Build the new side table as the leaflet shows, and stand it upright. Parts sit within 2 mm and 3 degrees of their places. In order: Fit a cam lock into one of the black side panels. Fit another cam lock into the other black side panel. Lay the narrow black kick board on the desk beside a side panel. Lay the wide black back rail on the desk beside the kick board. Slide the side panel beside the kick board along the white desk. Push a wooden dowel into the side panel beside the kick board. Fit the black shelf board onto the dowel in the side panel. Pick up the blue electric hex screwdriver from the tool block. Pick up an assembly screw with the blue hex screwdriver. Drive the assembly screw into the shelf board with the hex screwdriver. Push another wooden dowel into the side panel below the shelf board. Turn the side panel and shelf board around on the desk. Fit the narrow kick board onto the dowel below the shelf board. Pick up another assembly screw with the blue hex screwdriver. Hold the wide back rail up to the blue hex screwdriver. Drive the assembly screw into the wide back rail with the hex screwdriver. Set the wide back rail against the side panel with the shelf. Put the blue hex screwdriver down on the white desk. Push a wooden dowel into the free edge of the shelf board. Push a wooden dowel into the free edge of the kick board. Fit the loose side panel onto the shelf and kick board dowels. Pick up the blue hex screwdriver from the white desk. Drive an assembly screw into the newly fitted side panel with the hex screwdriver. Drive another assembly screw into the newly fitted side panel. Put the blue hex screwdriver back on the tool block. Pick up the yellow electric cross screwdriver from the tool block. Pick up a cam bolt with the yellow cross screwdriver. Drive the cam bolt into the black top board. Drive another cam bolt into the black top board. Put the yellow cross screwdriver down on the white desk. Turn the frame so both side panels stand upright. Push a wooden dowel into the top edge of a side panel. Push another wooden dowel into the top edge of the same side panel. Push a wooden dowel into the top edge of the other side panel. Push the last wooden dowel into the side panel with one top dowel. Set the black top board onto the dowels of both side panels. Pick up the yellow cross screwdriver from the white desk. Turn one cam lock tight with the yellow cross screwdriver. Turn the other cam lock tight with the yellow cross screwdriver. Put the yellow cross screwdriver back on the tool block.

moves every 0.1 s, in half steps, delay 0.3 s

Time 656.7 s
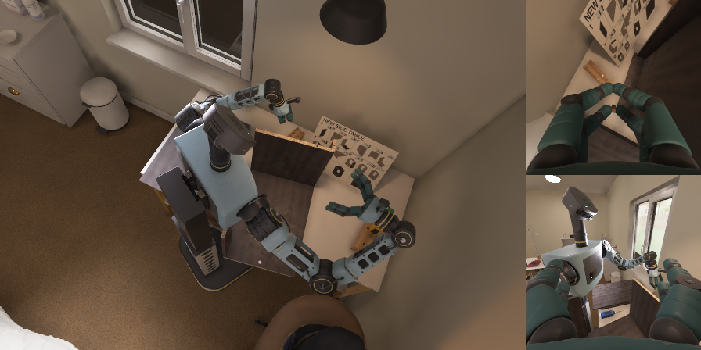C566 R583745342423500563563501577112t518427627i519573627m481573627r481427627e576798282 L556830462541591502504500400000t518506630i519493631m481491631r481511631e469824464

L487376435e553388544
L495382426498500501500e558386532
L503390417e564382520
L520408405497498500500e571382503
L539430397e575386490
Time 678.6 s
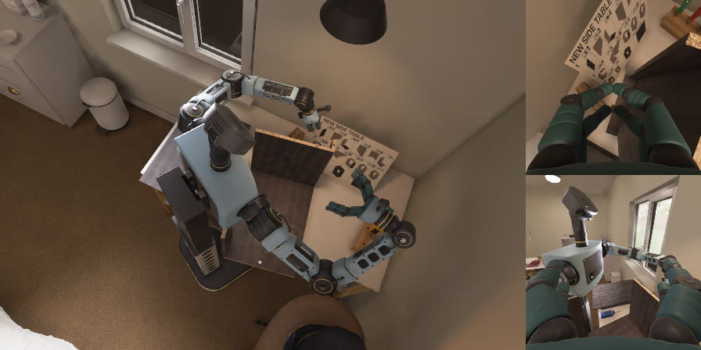C566 R583745342423500563563501577112t518427627i519573627m481573627r481427627e575798282 L588827451541591502505500400000t518506631i519493630m481489631r481509631e493791474

L555426413
L556456408500498497500
L548490423e550478435
L539516444
L528536471
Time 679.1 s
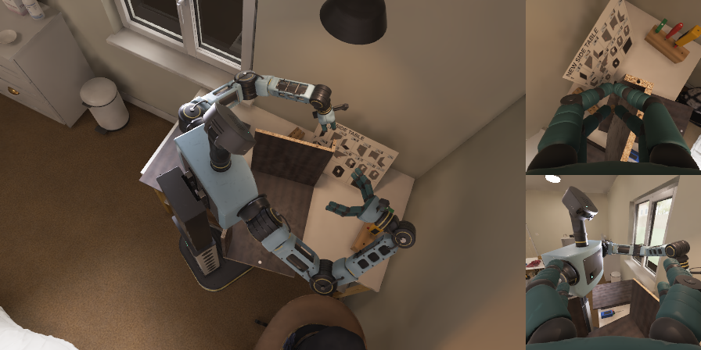C566 R583745342423500563563501577112t518427627i519573627m481573627r481427627e575798282 L598806436540592503506500400000t518506631i519493630m481489631r481509631e508780463

L519544489
L511534501
L504518502
hold
hold
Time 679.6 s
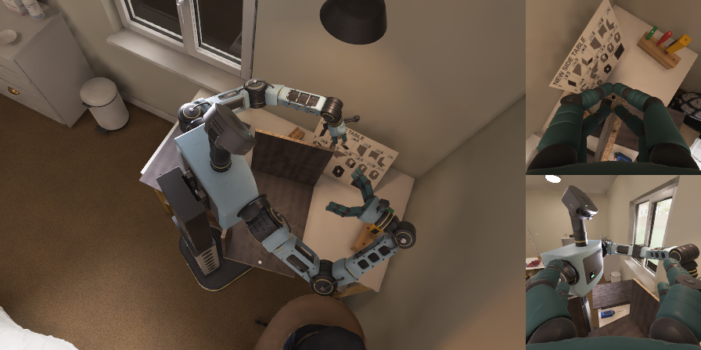C566 R583745342423500563563501577112t518427627i519573627m481573627r481427627e575797282 L606808425540591503507500400000t518506631i519493630m481489631r481509631e516778453

hold
L496500501
hold
hold
L496500501
